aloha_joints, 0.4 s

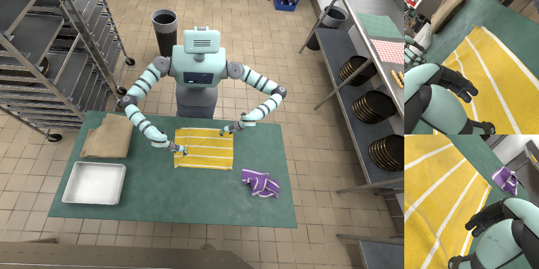R joints 84 53 -68 82 130 -68 -25, 574 -103 93, 0 0 -100, 14 99 0, 41, tips 13 13 105, 18 66 105, 3 66 105. L joints 61 79 -50 118 125 -67 -19, 439 194 93, 0 0 -100, -12 99 0, 41, tips 13 -12 105, 18 -66 105, 3 -66 105. Torso joints 184. Base. Camera 950 -37 1147, -43 6 -90, 1 100 7
[1.061, 1.373, -0.867, 2.056, 2.188, -1.165, -0.333, 0.51, 0.013, -0.012, 0.105, 0.018, -0.066, 0.105, 0.003, -0.066, 0.105, 1.470, 0.934, -1.188, 1.436, 2.268, -1.194, -0.432, 0.50, 0.013, 0.013, 0.105, 0.018, 0.066, 0.105, 0.003, 0.066, 0.105, 0.184, 0.000, 0.000, 0.000]

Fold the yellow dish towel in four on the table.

[1.054, 1.377, -0.864, 2.050, 2.194, -1.164, -0.346, 0.50, 0.013, -0.012, 0.104, 0.018, -0.066, 0.105, 0.003, -0.066, 0.105, 1.475, 0.926, -1.191, 1.431, 2.265, -1.194, -0.428, 0.51, 0.013, 0.012, 0.104, 0.017, 0.067, 0.105, 0.004, 0.065, 0.105, 0.184, 0.001, -0.082, 0.200]
